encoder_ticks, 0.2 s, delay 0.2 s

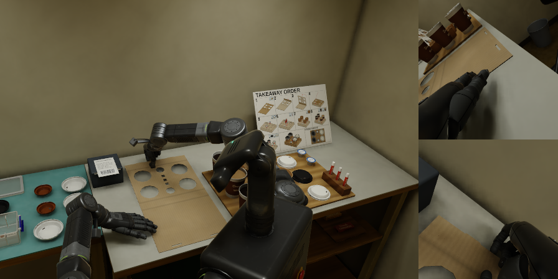R joints 107 38 -121 58 80 -56 63, 682 -386 11, -6 4 -100, 83 -56 -7, 15, tips 17 28 105, 17 72 107, 6 44 66, -10 41 59, -21 41 54. L joints 76 14 -70 66 108 -85 -76, 481 -22 -22, -7 -8 -99, 55 83 -11, 30, tips 56 -104 75, 26 -143 96, 4 -153 102, -18 -145 97, -40 -123 85. Torso joints 223. Base. Camera -162 614 933, 42 -75 -51, -85 -53 7
3264,2475,676,2711,2961,1415,2763,15,17,28,105,17,72,107,6,44,66,-10,41,59,-21,41,54,2916,2205,1249,2797,3279,1082,1185,30,56,-104,75,26,-143,96,4,-153,102,-18,-145,97,-40,-123,85,223,0,0,2048

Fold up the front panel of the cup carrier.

3312,2490,694,2745,2963,1363,2755,14,17,27,105,17,69,106,6,44,66,-11,42,59,-21,41,54,2922,2201,1226,2804,3248,1084,1204,14,55,-104,75,26,-143,96,4,-130,122,-18,-145,97,-40,-123,85,222,0,0,2048
